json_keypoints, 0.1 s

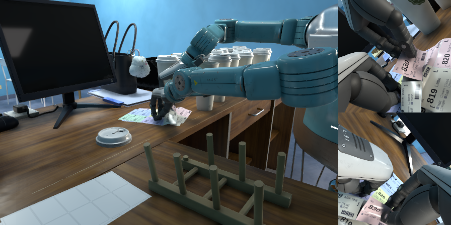R 534 -239 1017, 2 -1 -100, 92 -39 3, 0, tips 16 33 124, 21 47 124, 4 46 125. L 573 -196 974, 17 -31 -94, -45 82 -35, 0, tips 14 -47 122, 22 -47 125, 5 -48 124. Camera 644 595 1242, -12 -94 -30, -99 13 0
{"right": {"points": [531.1, -237.5, 1136.6, 524.8, -234.7, 1016.4, 543.2, -242.6, 1016.9], "thumb": [16.1, 32.8, 124.1], "index": [21.0, 46.6, 124.3], "middle": [4.3, 46.5, 125.1]}, "left": {"points": [553.3, -159.0, 1086.2, 568.9, -187.8, 970.3, 578.0, -204.1, 977.3], "thumb": [13.7, -47.0, 121.8], "index": [21.6, -47.2, 124.6], "middle": [5.4, -47.7, 124.4]}}

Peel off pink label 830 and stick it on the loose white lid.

{"right": {"points": [531.3, -239.1, 1155.9, 524.9, -236.3, 1035.7, 543.3, -244.2, 1036.2], "thumb": [15.7, 36.6, 123.3], "index": [20.5, 42.9, 122.8], "middle": [4.5, 44.2, 123.8]}, "left": {"points": [555.0, -157.2, 1079.8, 570.3, -184.8, 963.6, 579.4, -201.3, 970.4], "thumb": [20.4, -75.6, 104.8], "index": [17.8, -23.2, 110.6], "middle": [4.8, -36.5, 118.2]}}
